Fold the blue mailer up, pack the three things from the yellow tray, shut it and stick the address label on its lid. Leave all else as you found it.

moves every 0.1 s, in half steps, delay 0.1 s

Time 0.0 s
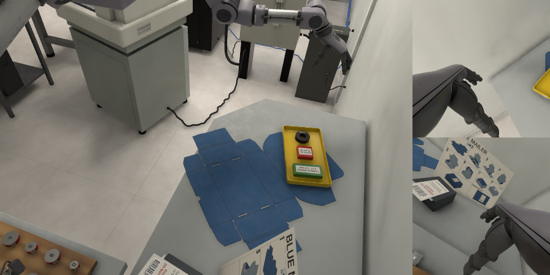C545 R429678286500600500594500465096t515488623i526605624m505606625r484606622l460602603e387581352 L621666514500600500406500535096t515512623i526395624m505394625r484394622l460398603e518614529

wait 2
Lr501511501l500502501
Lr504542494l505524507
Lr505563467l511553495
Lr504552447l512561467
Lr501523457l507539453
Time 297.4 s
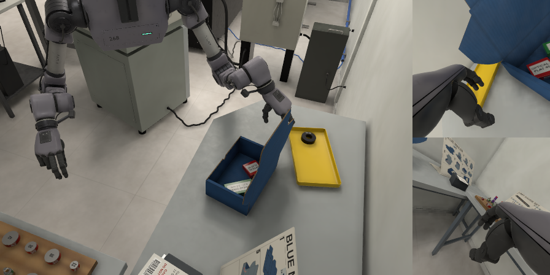C545 R383700414512594469530467411054t515512624i524581625m505581625r489540566l473537559e341697518 L567695464509600502425505565066t515494625i524412626m505413625r489460566l473462560e523692545

L592526507499482502500
L594522508502480501500
L596518512504480502500
L596514516505480503500
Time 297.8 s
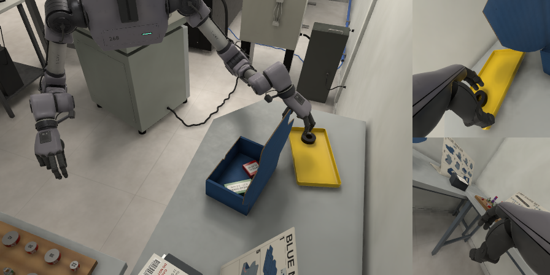C545 R383700414511594469530467411054t515512624i524581625m505581625r489540566l473537559e341697518 L587701466507600503416504554066t515494625i524412626m505413625r489460566l473462560e535684550

L569508515504484502500
L530502507
L504502500
hold
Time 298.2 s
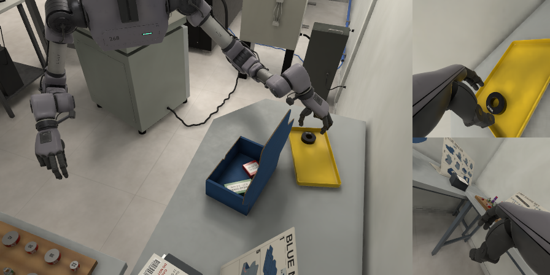C545 R383700413511594469530467411054t515512624i524581625m505581625r489540566l473537559e341697518 L602703469504600506411501545066t515494625i524412626m505413625r489460566l473462560e541679547

hold
hold
L498532499
L498560499
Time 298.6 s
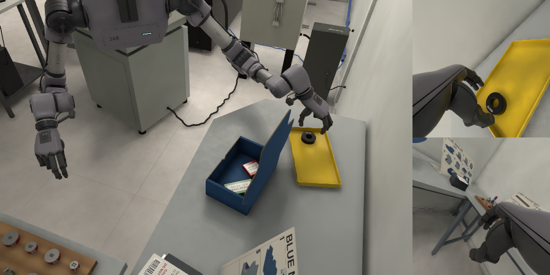C545 R383700414511594469530467411054t515512624i524581625m505581625r489540566l473537559e341697518 L602703469505600506411502545066t515494625i524412626m505413625r489460566l473462560e540679547

L497560501
L500544500
L502522501
hold
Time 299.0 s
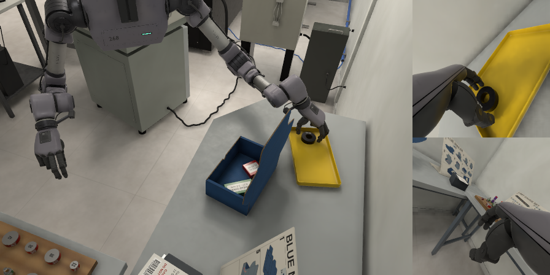C545 R383700414511594469530467411054t515512624i524581625m505581625r489540566l473537559e341697518 L602715469504600506411501545066t515494625i524412626m505413625r489460566l473462560e536683546

L500502500
hold
Lt500499500i500501500m500502500
Lt500495500i500504500m500505500
Lt500492500i499508500m500509500
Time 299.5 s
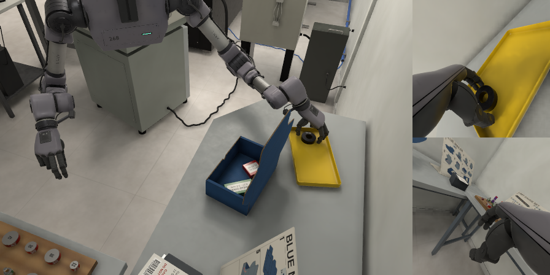C545 R383700414511594469530467411054t515512624i524581625m505581625r489540566l473537559e341697518 L602716469505600506411502545066t515494625i524412626m505413626r489460566l473462560e536683547

Lt500491500i499510500m500505500
Lt500496500i500504500m500505500
Lt500497500i500500499m500503500
Lt500498500i500502500
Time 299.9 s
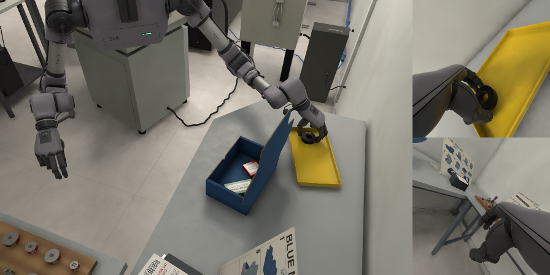C545 R383700414511594469530467411054t515512624i524581625m505581625r489540566l473537559e341697518 L602716469505600506411502545051t515486625i524420626m505420626r489460566l473462560e536683547

Lt500493499i500505500m500503499r500500498l500500498
Lt500487498i499508499m500506498r500500497
Lt501487498i499508499l500500497
Lt501486498i499510499m500507499r500500497
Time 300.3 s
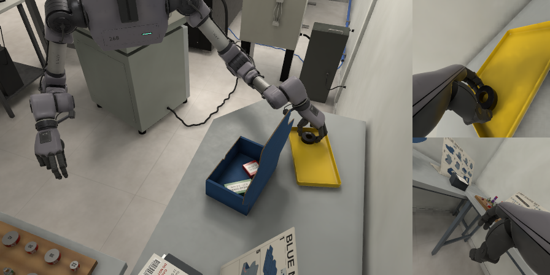C545 R383700414511594469530467411054t515512624i524581625m505581625r489540566l473537559e341697518 L602716469505600506411502545048t515484624i523420625m505423625r489460564l473462558e536683547

Lm500507499r500500497l500500498
Ll500500498
Lt501487498r500500497l500500498
L500496500t501488498i499508499m500505498l500500498
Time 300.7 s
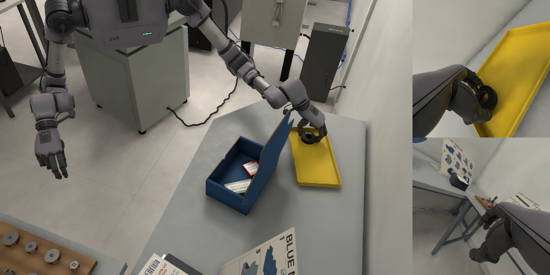C545 R383700414511594469530467411054t515512624i524581625m505581625r489540566l473537559e341697518 L602716469505600506411502545047t515484624i523421625m505424625r489460561l473462555e536683547

L500478500t501489499m500505499r500499497l500499498
L500456500t501490499i499507499m500504499l500499498
L503446499r500499498l500499498
L503448499r500499499
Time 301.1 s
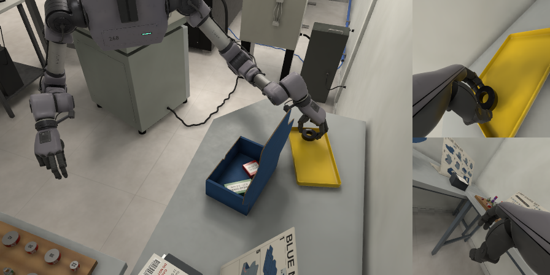C545 R383700414511594469530467411054t515512624i524581625m505581625r489540566l473537559e341697518 L602710469505600506411502545048t515485624i523421625m505424625r488459557l473462553e537682547

L500468500r500499499l500499499
L500488500i499506500r500499499
Lt501490499r500499499l500499499
hold
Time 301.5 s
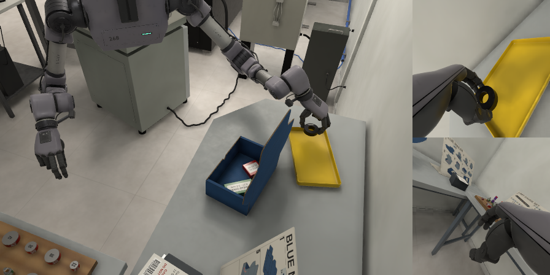C545 R383700414511594469530467411054t515512624i524581625m505581625r489540566l473537559e341697518 L602704469505600506411502545048t515485624i523421626m505424625r488458556l472461551e540680547

hold
Lt501491499m500503500
hold
L501498498t501492499i500505499r500500501
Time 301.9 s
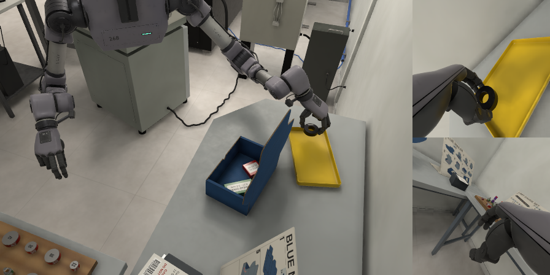C545 R383700414511594469530467411054t515512624i524581625m505581625r489540566l473537559e341697518 L602704469505600506411502545048t515485624i523421626m505424625r488457556l472460551e540680547

Lm500502499l500500501
Lt501493499
Lt501492499r500500501
Lt501490499i499506499m500504499
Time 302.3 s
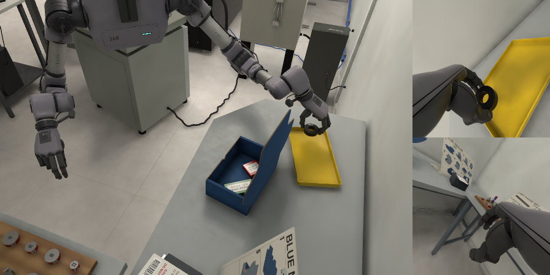C545 R383700414511594469530467411054t515512624i524581625m505581625r489540566l473537559e341697518 L602704469505600506411502545048t515485624i523421625m505423625r488457556l472460552e540680547

L479492500499504502500t501487498i499508499m500505499
L439482499503512504500r500500499l500500499
L409476496504520505500
L400478491503524504500
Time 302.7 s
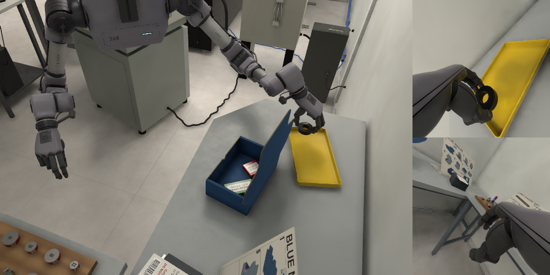C545 R383700414511594469530467411054t515512624i524581625m505581625r489540566l473537559e341697518 L593702469504600507414500550047t515485624i523421625m505424625r488457557l472460551e539680549

L400476487504528502500
L403476481502532501500
L407476474500532500500t501489499i499507499m500504499
L404474468500534500500
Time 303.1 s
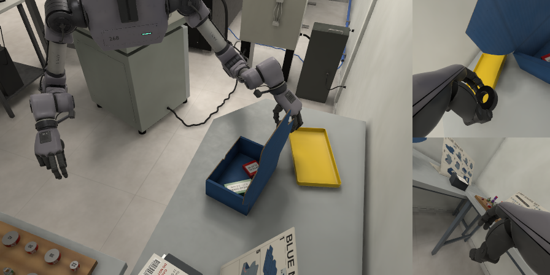C545 R383700414511594469530467411054t515512624i524581625m505581625r489540566l473537559e341697518 L571697466505600507427499568047t515485624i523421625m505424625r488457556l472460551e532686549

L409474462498534499500
L413474455496536498500
L419478449496536498500
L423484444497536501500
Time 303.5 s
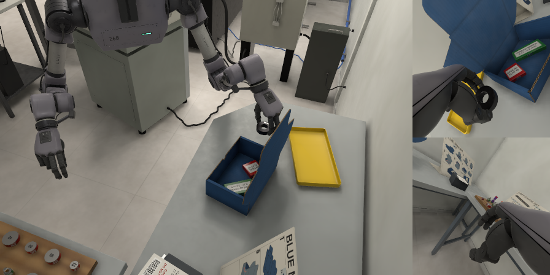C545 R383700414511594469530467411054t515512624i524581625m505581625r489540566l473537559e341697518 L552692457508600503447501585048t515485624i523421625m505424625r488457556l472460551e516694537

L432490445499536502500
L446496448499534502500
L461498454499534502500
L475498462500536500500
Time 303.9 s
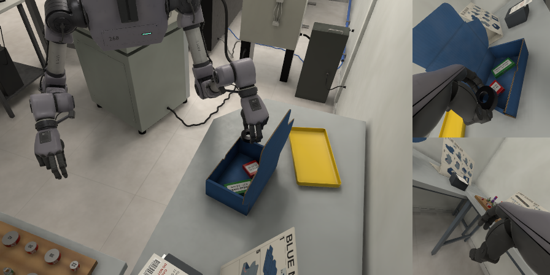C545 R383700413511594469530467411054t515512624i524581625m505581625r489540566l473537559e341697518 L538690445508600500472502596048t515485624i523421625m505424625r488457556l472460551e502696523

L484498466501536498500
L487500470500534500500
L487500470500534500500
L489502471502534501500
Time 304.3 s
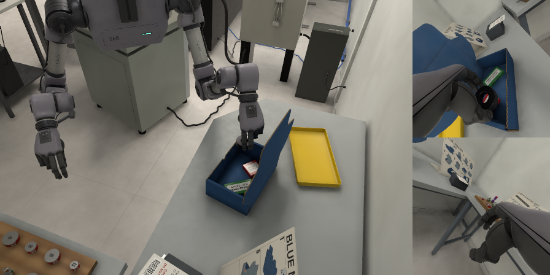C545 R383700414511594469530467411054t515512624i524581625m505581625r489540566l473537559e341697518 L534691437509600499499501600048t515485624i523421625m505424625r488457556l472460551e502693518

L487502470501536503500
L485502469498536504500
L482504470498534504500
L477510467499532502500
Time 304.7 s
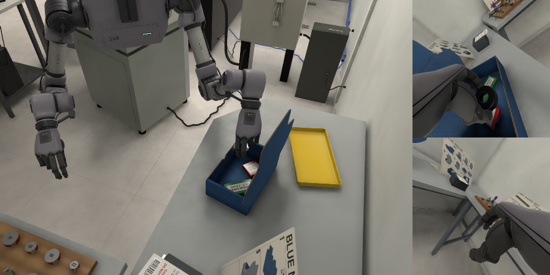C545 R383700414511594469530467411054t515512624i524581625m505581625r489540566l473537559e341697518 L531692431507600497526501596048t515485624i523421625m505424625r488457556l472460551e506690513

L479528475499524502500
L489558487
L496580498500502500500
L499584502
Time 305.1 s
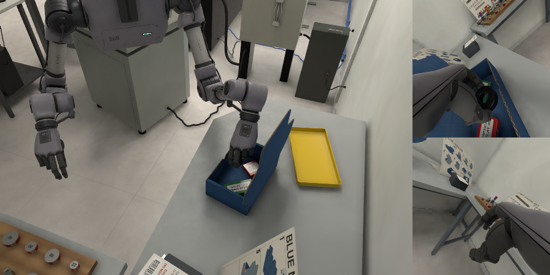C545 R383700413511594469530467411054t515512624i524581625m505581625r489540566l473537559e341697518 L527701426505600496540502592048t515485624i523421625m505424625r488457556l472460551e504690512

L502572501
L502550501
L500526500
L500510500
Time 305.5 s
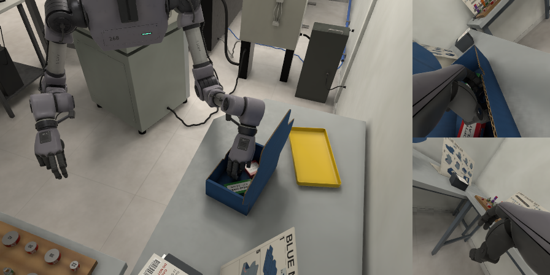C545 R383700414511594469530467411054t515512624i524581625m505581625r489540566l473537559e341697518 L527715426506600496540501592048t515485624i523421625m505424625r488457556l472460551e502693517

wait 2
Lt501495500i500503500m500502500
Lt500501500i500501500m500501500
Li500499500m500499500
L500500500
Lt500501500i500499500m500498500
Li500499500
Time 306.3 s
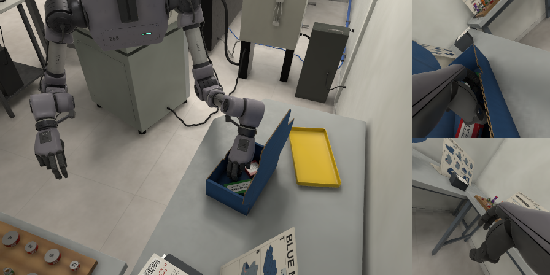C545 R383700414511594469530467411054t515512624i524581625m505581625r489540566l473537559e341697518 L527716426506600496540502592052t515487624i524420625m505422625r488457556l472460551e501693517

Lt500505500i500495500m500495500
Lt500506500i501494500m500492500r500502505l500501504
Lt500504500r500501505
Li500498500r500501505l500501504
Lr500501505l500501505
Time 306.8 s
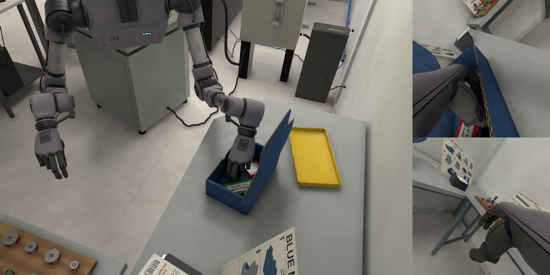C545 R383700414511594469530467411054t515512624i524581625m505581625r489540566l473537559e341697518 L527716426506600496540502592063t515492624i524414625m505415625r488459560l473461554e501693517

Lr500501505
Lm500499500l500501504
hold
L500484500
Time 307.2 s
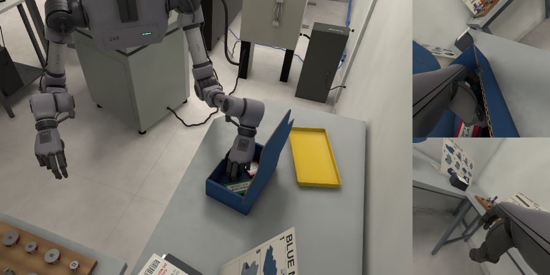C545 R383700414511594469530467411054t515512624i524581625m505581625r489540566l473537559e341697518 L527716426506600496540502592064t515493624i524414625m505414625r489460566l473462559e501693517

L500454500
L501432498
L501428498
L500428500
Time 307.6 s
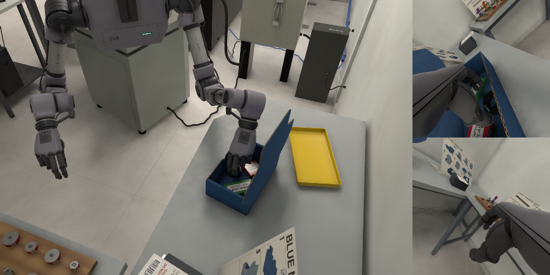C545 R383700413511594469530467411054t515512624i524581625m505581625r489540566l473537559e341697518 L527705426506600495540502592064t515493624i524414625m505414625r489460566l473463560e503692515

L500430500
L500446500
L500476500
hold
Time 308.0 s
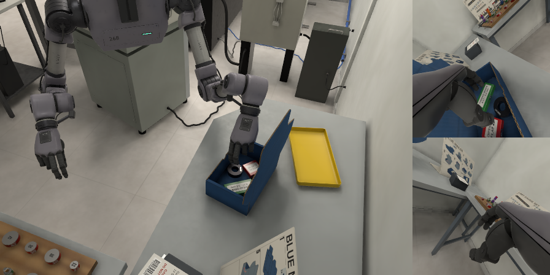C545 R383700413511594469530467411054t515512624i524581625m505581625r489540566l473537559e341697518 L527692426506600495539502592064t515493624i524414625m505414625r489460566l473463560e505688509

hold
L500500500
Rt500504500i500496500m500497500 L507498508497492501500
Rt500505500i500495500m500495500 L517496523493478505500
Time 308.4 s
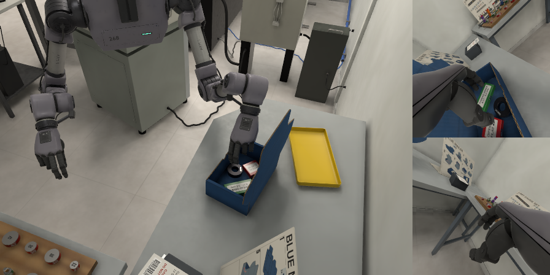C545 R383700413511594469530467411054t515512624i524581625m505581625r489540566l473537559e341697518 L527692427506600495539502592064t515493624i524414625m505414625r489460566l473463560e505688509

Rt500505500 L524496536487470507500
Rt500504500i500496500m500495500 L527496542485468506500
Ri500499500m500499500 L524494543485468506500
Rt501512499i500494500m500495499r500500498l500500499 L522492544483468507500
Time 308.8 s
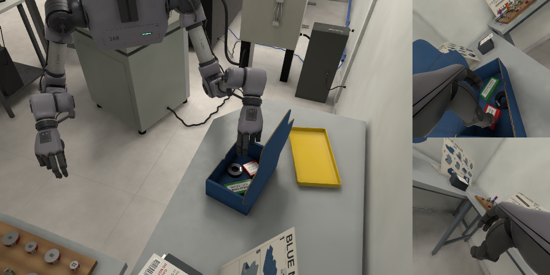C545 R383700414511594469530467411042t515518624i523575625m505575625r489540566l473537559e341697517 L533691434503599487517512598064t515493624i524414625m505414625r489460566l473463560e510692521

Rt500501500i500499500m500499500r500501500l500500501 L522490548480470507500
Rt500506499i500497500m500496499l500501500 L519486556478472506500
Rt499496500i500502500m500501500r500500501l500500501 L517484561475476504500
L512482566471480503500
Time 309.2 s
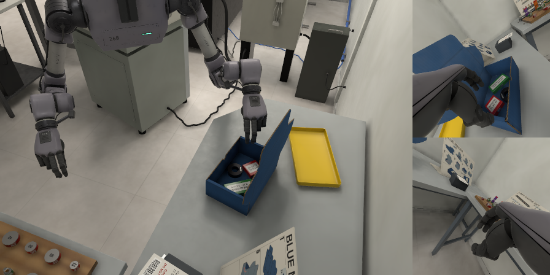C545 R383700414512594469530467411034t515523624i523572625m505572624r489541566l473538559e341697517 L537688445503596472493528596064t515493624i524414625m505414625r489460566l473463560e517695542

Rt500496501m500502501 L504484568469490499500
L499492565470504493500
L492498553473518487500
L487504536478526486500
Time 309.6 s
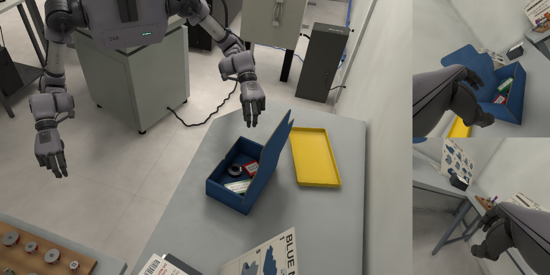C545 R383700414512594469530467411039t515520624i523574625m505574625r489540566l473537560e341697517 L538685457507589454489546588064t515493624i524414625m505414625r489460566l473463560e532682577

L476494519479524493500
L466472504477514508500
L469468499481508515500
Re502502501 L485484499e508488502
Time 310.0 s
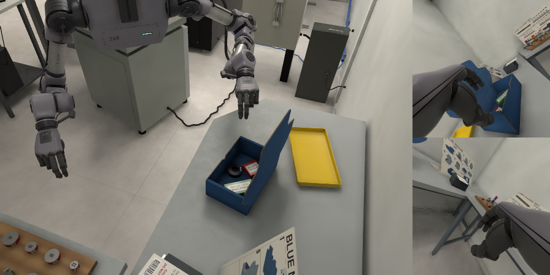C545 R383700414511594469530467411040t515520625i523574625m505574625r489540566l473537560e341697518 L531680462500578438503562578064t515493624i524414625m505414625r489460566l473463560e544662591

L498498499
hold
hold
hold
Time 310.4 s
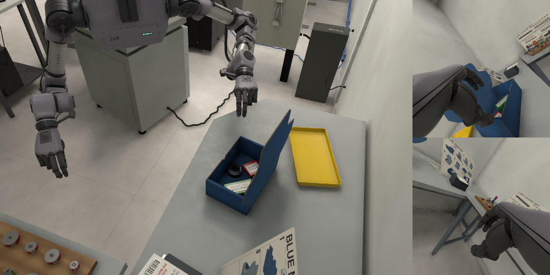C545 R383700413511594469530467411040t515520625i523574625m505574625r489540566l473537560e341697518 L530679461498577436503564577064t515493624i524414625m505414625r489460566l473463560e545660591

B501500501
B506500509
B517500523
B529501538
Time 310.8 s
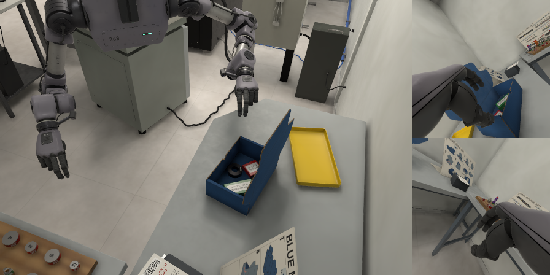C545 R386700412512594469532467411040t515520625i523574625m505574625r489540566l473537560e342697516 L532679462499577436501564577064t515493624i524414625m505414625r489460566l473463560e544660591

B540502551
B548503562
B550504566
B551504568
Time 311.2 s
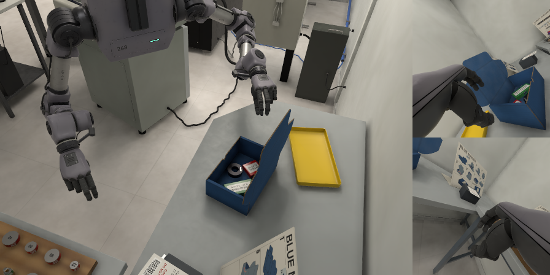C545 R411700392516594471544467417040t515520625i523574625m505574625r489540566l473537560e353697489 L549679463508577436490564576064t515493624i524414625m505414625r489460566l473463560e542660593

B549503565
B544503559
B535502547
B526501535
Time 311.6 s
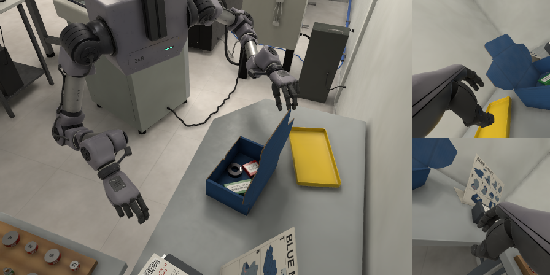C545 R454700371522594475561467428040t515520625i523574625m505574625r489540566l473537560e375697456 L574679470522576439474564572064t515493624i524414625m505414625r489460566l473463560e539660596

B514500518
hold
hold
hold
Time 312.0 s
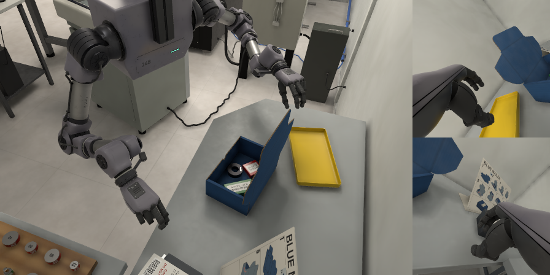C545 R465700368523594476565467431040t515520625i523574625m505574625r489540566l473537560e384697446 L579679473525577441471564571064t515493624i524414625m505414625r489460566l473463560e538660597

hold
hold
hold
hold
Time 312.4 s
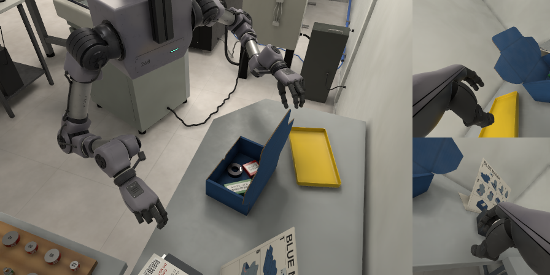C545 R464700369523594476564467431040t515520625i523574625m505574625r489540566l473537560e383697446 L579679473524577441471564571064t515493624i524414625m505414625r489460566l473463560e538660597

hold
hold
R525468491508500493500
R551436482516502484500
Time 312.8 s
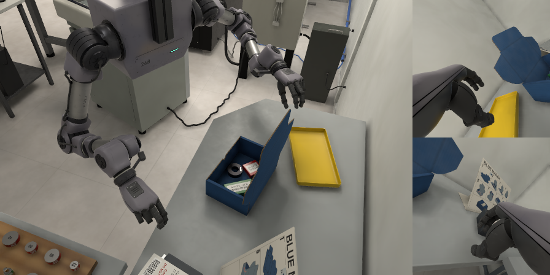C545 R464699369524595478564468431040t515520625i523574625m505574625r489540566l473537560e383697446 L578679473524577441471564571064t515493624i524414625m505414625r489460566l473463560e538660597

R563424480519500481500
R565426485522496480500
R562428491522494480500
R560428494521492482500
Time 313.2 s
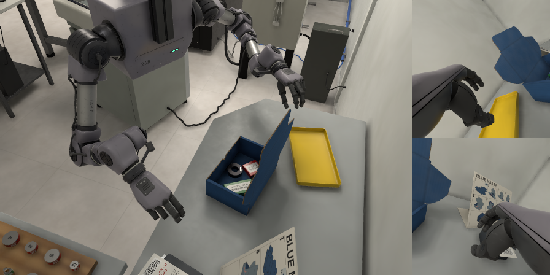C545 R479683365538592492560469427040t515520625i523574625m505574625r489540566l473537560e397698432 L579679473525577441471564571064t515493624i524414625m505414625r489460566l473463560e538660597

R564428499522490480500
R567430502525488479500
R567434507524486481500
R565436510524484481500
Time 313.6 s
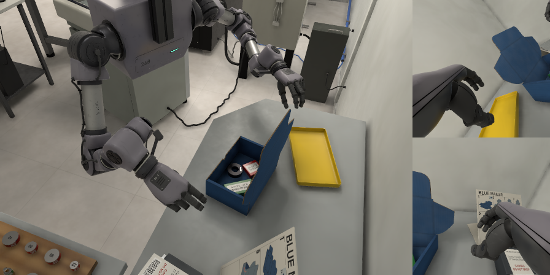C545 R494667366550586512562474426040t515520625i523574625m505574625r489540566l473537560e412693419 L579679473525577441471564571064t515493624i524414625m505414625r489460566l473463560e538660597

R568440514524482481500
R567444519525480484500
R568450521524480486500
R571456525524480486500
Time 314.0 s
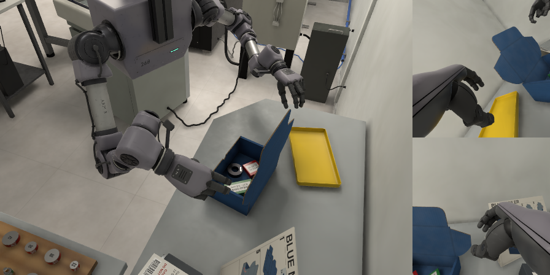C545 R509654371557575534569479431040t515520625i523574625m505574625r489540566l473537560e427687411 L578679473525577441471564571064t515493624i524414625m505414625r489460566l473463560e538660597

R573462533525478488500
R575468539524478490500
R579474548521476491500
R573480549517476493500
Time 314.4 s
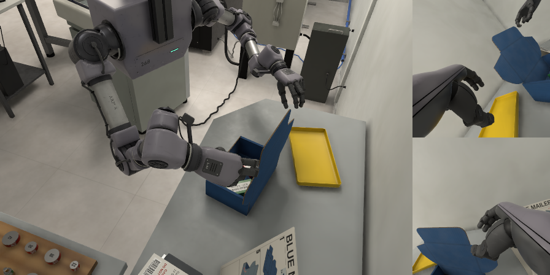C545 R525646379555561557579484441040t515520625i523574625m505574625r489540566l473537560e444681411 L578679473525577441471564571064t515493624i524414625m505414625r489460566l473463560e538660597

R543490530508486498500
hold
R498500499
hold
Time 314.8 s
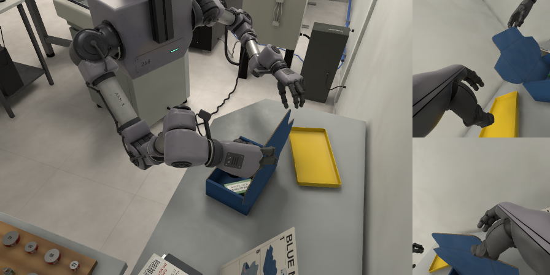C545 R533644385550557565584486447040t515520625i523574625m505574625r489540566l473537560e454678414 L579679473525577441471564571064t515493624i524414625m505414625r489460566l473463560e538660597

hold
hold
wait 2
R501500498
hold
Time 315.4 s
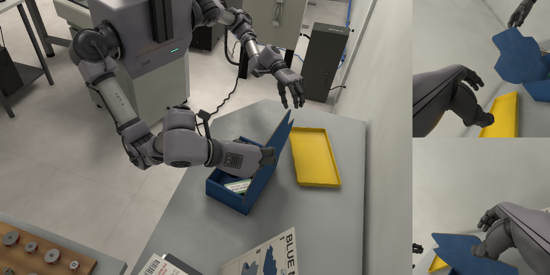C545 R533644385551557565584486447040t515520625i523574625m505574625r489540566l473537560e454678414 L578679473524577441471564571064t515493624i524414625m505414625r489460566l473463560e538660597

hold
hold
R508506502
R515514506
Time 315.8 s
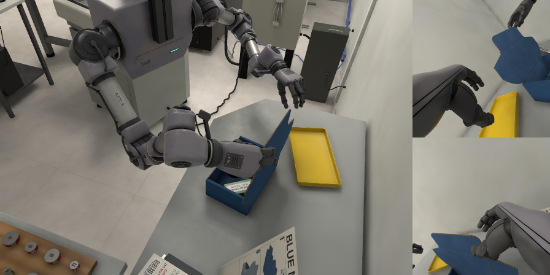C545 R533644385551557564583486447040t515520625i523574625m505574625r489540566l473537560e454678414 L578679473524577441471564571064t515493624i524414625m505414625r489460566l473463560e538660597

R519520515
R522522523
R521524528
R520524527
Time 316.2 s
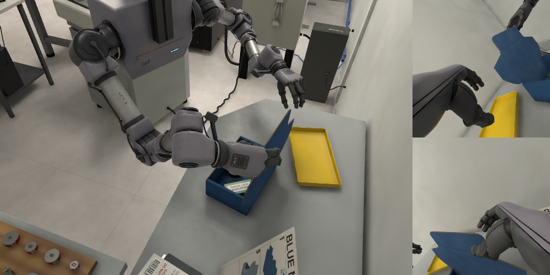C545 R538648388551557565584486447040t515520625i523574625m505574625r489540566l473537560e457679419 L579679473525577441471564571064t515493624i524414625m505414625r489460566l473463560e538660597

R512514516
R504504505
hold
hold
